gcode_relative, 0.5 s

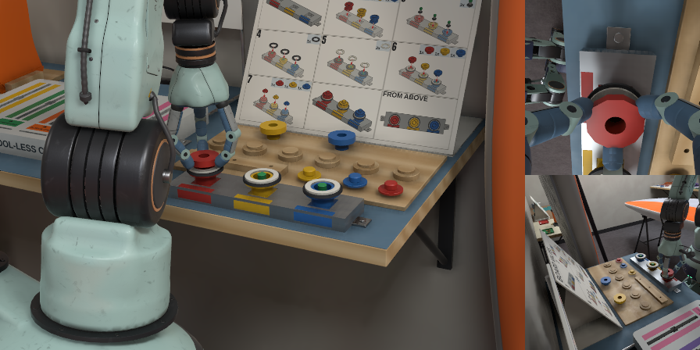R 276 200 916, 0 0 -100, 98 -19 0, 39, tips 0 -25 146, 25 15 146, -23 14 146. Camera -546 -739 1431, 65 64 -41, 69 -72 -4

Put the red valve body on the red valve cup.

G91 G1 X0.4 Y1.9 Z-0.3 A-0.1 B0.0 C-55.1 S24.0
